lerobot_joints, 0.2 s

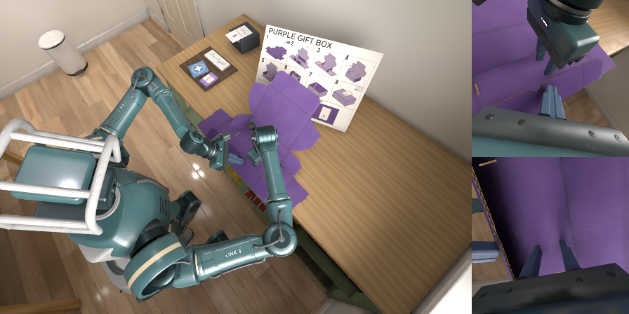R joints 87 29 -79 88 -89 93 -31, 504 -93 856, 1 13 -99, 100 0 1, 36. L joints 102 22 -97 120 -120 63 70, 427 -60 894, 51 -43 -74, -64 -77 0, 0. Torso joints 250. Base. Camera 239 -406 1698, 21 41 -89, 77 -63 -11
{"right_j1.pos": 87.0, "right_j2.pos": 28.9, "right_j3.pos": -79.1, "right_j4.pos": 87.6, "right_j5.pos": -89.3, "right_j6.pos": 92.8, "right_j7.pos": -31.3, "right_grip.pos": 33, "left_j1.pos": 102.2, "left_j2.pos": 22.2, "left_j3.pos": -96.9, "left_j4.pos": 120.5, "left_j5.pos": -120.4, "left_j6.pos": 62.6, "left_j7.pos": 69.5, "left_grip.pos": 0, "t1.pos": 249.6, "forward.pos": 0.0, "left.pos": 0.0, "turn_left.pos": 0.0}

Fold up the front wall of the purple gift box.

{"right_j1.pos": 86.2, "right_j2.pos": 29.0, "right_j3.pos": -79.6, "right_j4.pos": 87.6, "right_j5.pos": -89.7, "right_j6.pos": 92.2, "right_j7.pos": -31.7, "right_grip.pos": 33, "left_j1.pos": 102.1, "left_j2.pos": 22.0, "left_j3.pos": -97.2, "left_j4.pos": 120.1, "left_j5.pos": -120.7, "left_j6.pos": 62.8, "left_j7.pos": 69.6, "left_grip.pos": 0, "t1.pos": 249.0, "forward.pos": 0.0, "left.pos": 0.1, "turn_left.pos": 0.0}
